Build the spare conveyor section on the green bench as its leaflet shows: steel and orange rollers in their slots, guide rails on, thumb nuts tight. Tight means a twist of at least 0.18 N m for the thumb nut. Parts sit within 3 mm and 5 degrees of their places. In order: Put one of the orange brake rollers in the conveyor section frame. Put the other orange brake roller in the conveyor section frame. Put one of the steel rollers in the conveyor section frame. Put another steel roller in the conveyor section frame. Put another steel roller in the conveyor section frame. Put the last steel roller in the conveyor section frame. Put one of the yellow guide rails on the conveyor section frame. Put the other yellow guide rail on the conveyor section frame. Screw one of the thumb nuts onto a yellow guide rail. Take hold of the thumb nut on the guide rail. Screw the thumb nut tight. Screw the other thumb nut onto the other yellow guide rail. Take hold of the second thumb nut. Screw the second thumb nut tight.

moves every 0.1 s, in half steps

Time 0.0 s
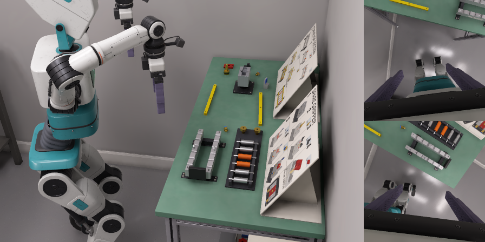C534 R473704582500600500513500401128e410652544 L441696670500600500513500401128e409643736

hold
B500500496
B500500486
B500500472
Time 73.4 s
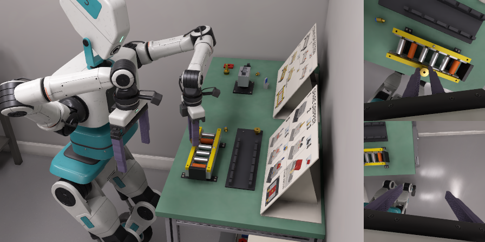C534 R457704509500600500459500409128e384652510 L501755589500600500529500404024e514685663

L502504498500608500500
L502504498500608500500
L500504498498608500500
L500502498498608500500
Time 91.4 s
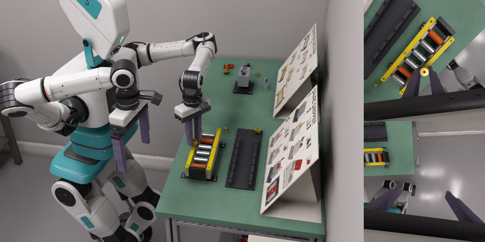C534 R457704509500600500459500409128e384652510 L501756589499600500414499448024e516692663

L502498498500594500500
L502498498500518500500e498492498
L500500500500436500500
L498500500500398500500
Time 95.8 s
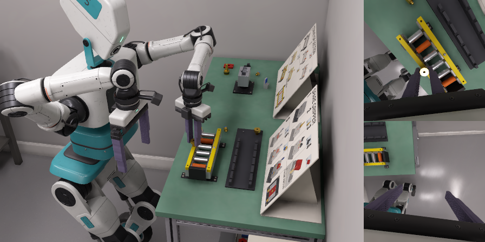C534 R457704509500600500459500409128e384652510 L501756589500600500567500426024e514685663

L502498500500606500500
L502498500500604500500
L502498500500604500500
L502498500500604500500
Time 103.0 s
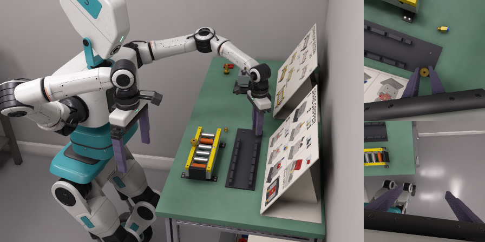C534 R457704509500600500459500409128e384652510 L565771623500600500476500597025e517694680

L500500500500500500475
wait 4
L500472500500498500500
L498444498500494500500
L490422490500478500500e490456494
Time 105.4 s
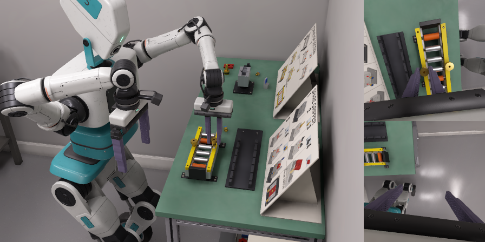C534 R457704509500600500459500409128e384652510 L519753585500600500403500524024e509674659

L502502500
L502506498500500502500
L502514498
L500516500
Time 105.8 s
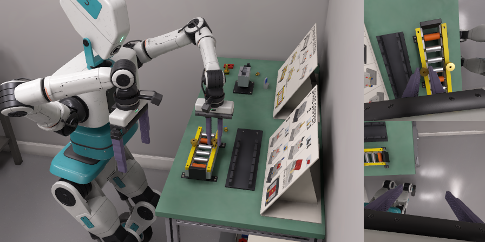C534 R457704509500600500459500409128e384652510 L520754585499600500403499524024e510675658

L500512502
hold
hold
L502502500500546498500
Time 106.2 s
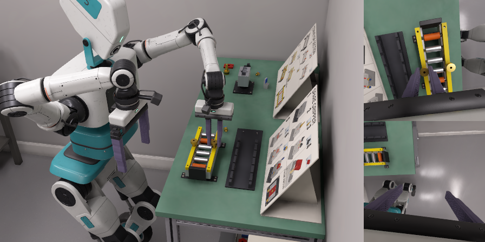C534 R457704509500600500459500409128e384652510 L519755585499600500403499525024e510676658

L502502500500592500500
L502502500500606500500
L502502500500608500500
L502502500500608500500
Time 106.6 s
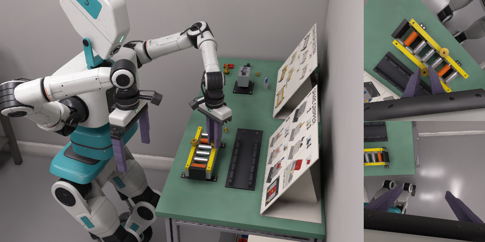C534 R457704509500600500459500409128e384652510 L519755585499600500446499584024e512680659

L502502500498608500500
L502502500498608500500
L502502500500608500500
L502502500500608500500
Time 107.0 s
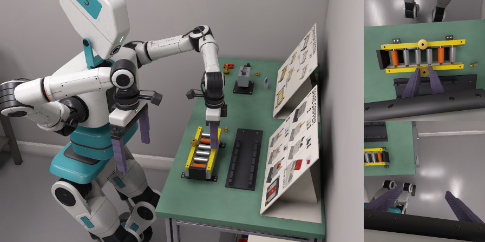C534 R457704509500600500459500409128e384652510 L519755585500600501525500597024e513684659

L502502500498608500500e504510502
L502502500498608500500
L502502498498608500500
L502502498498608500500
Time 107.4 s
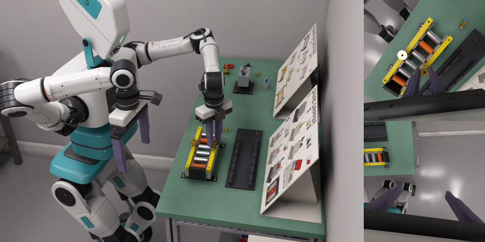C534 R457704509500600500459500409128e384652510 L519755585500600500588500547024e514687660

L502502498500608500500
L502502498500608502500
L502502498498606502500
L502502498498606500500
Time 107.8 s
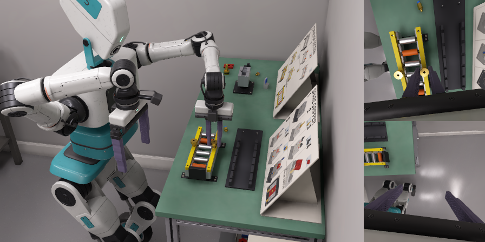C534 R457704509500600500459500409128e384652510 L520755585500600500595500468024e515690660

L502502498500608500500
L502502498500608500500e500504500
L502502498500608500500
L500502498500608502500
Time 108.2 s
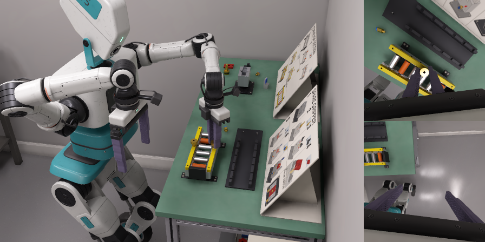C534 R457704509500600500459500409128e384653510 L520756585500600500550500413024e515692660

L500502498500608502500
L500502498500608500500
L500502498500608500500
L500502500500606500500
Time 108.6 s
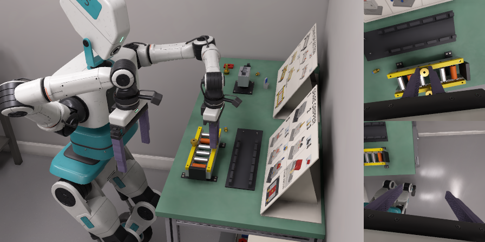C534 R457704509500600500459500409128e384653510 L520756585500600500460500408024e516694659

L500502500500606500510
L500502500500608502508
L500502500500594500500e500500500
L500500500500516500500
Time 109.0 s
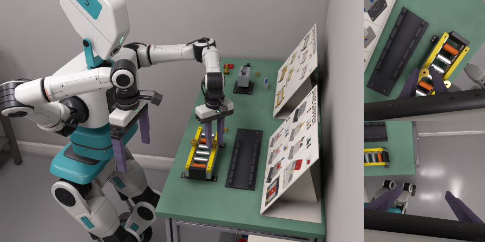C534 R458704509500600500459500409128e384653510 L520756585500600500407500463034e516696659

L500498500500434500500
L500500498500396500500
L500500500500390500500
L500500500500392500500
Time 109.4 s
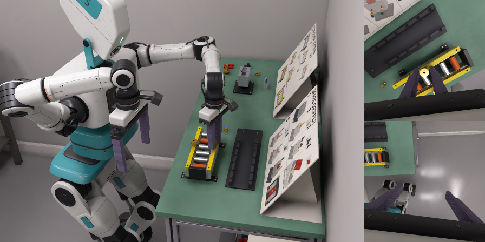C534 R457704509500600500459500409128e384653510 L520756585500600500449500414032e516694659

L500500500500392500500
L500500500500390500500
L500500500500390500500
L500500500500390500500e498484500
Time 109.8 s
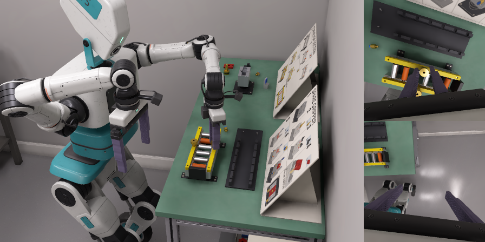C534 R457704509500600500459500409128e384653510 L520756585500600500529500404032e516693660

L500500500500392500500
L500500500500392500500
L500500500500390500500
L500498500500390500500
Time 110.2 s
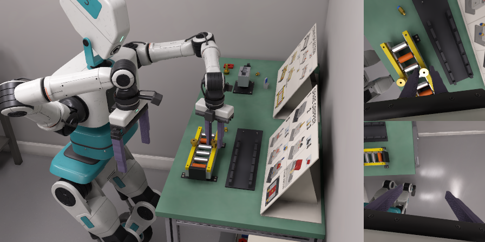C534 R458704509500600500459500409128e384652510 L520756585500600500591500458032e515690660

L500500500500392500500
L500500500500392500500
L500500500500392500500e496484500
L500500500500392500500
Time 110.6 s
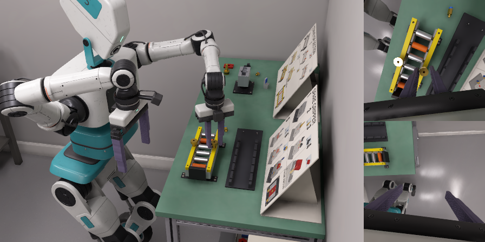C534 R458704509500600500459500409128e384652510 L520756585500600500592501539032e514687660

L500500500502390500500
L500500500502390500500
L500500500500392498500
L500500500500392498500
